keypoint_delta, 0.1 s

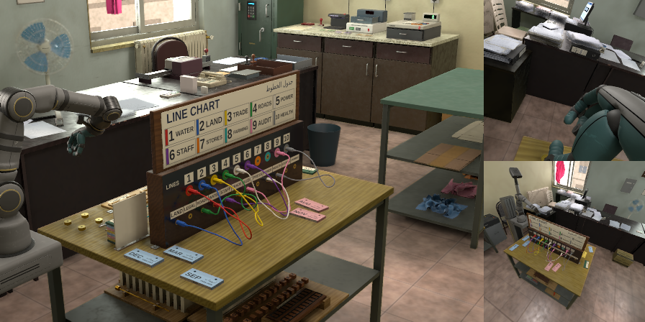R -554 666 2024, -36 89 -27, -59 0 81, 14, tips 14 20 90, 14 59 92, 5 36 62. Base. Camera 942, 0 32 95, 100 1 0

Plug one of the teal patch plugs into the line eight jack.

R529542525498500503502500495t499500500i500500500m500500499 B500500500
